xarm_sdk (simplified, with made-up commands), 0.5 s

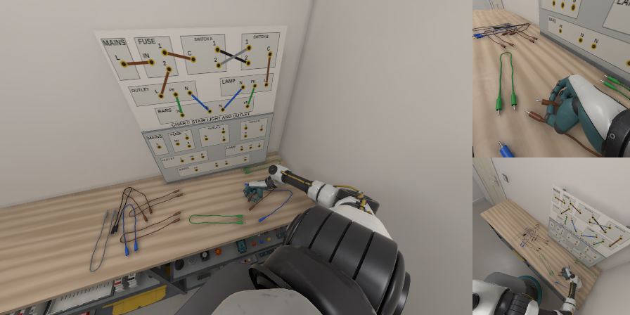R 334 -423 22, -9 53 -85, 99 13 -2, 0, tips 17 35 106, 20 55 108, 7 44 64, -10 41 57, -21 41 51. Base. Head -43 43. Camera 50 -63 750, 53 -50 -68, -68 -73 0
arm.set_servo_cartesian([333.7, -422.7, 22.4, -178.8, -32.2, 97.0])
arm.set_gripper_position(0)
arm.move_thumb(17.2, 34.8, 106.3)
arm.move_index(20.2, 55.2, 108.0)
arm.move_middle(6.7, 43.8, 63.9)
arm.move_ring(-9.6, 40.8, 57.1)
arm.move_little(-21.4, 41.1, 51.4)
base.move(0.0, 0.0, 0.0)
head.move(-43.2, 42.9)

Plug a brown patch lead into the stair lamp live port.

arm.set_servo_cartesian([367.6, -473.1, 45.8, -167.2, -29.1, 67.3])
arm.move_thumb(18.4, 43.8, 101.4)
arm.move_index(20.9, 46.3, 102.8)
arm.move_middle(6.7, 45.2, 62.5)
arm.move_ring(-10.4, 42.6, 55.9)
arm.move_little(-21.1, 41.1, 51.2)
base.move(0.1, 0.1, 0.0)
head.move(-43.3, 42.9)
